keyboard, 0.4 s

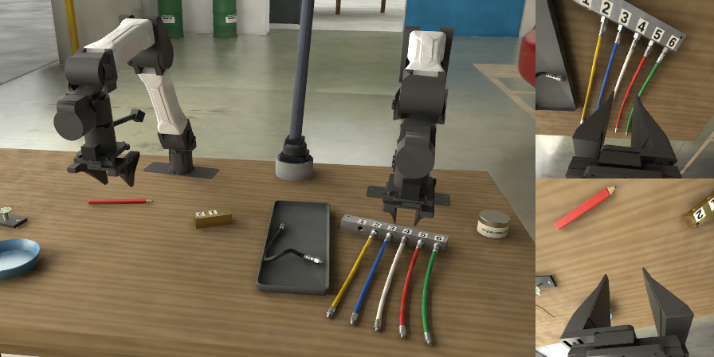R -308 457 1048, 2 100 4, 98 -1 -22, 56. L 257 465 898, 0 100 3, 97 1 -26, 33. Camera 1420, 0 40 92, 100 -1 0

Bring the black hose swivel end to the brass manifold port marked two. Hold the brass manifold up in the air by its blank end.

R> d45 f7 s1 q25 l1 L> a29 f6 w2 e20 x3
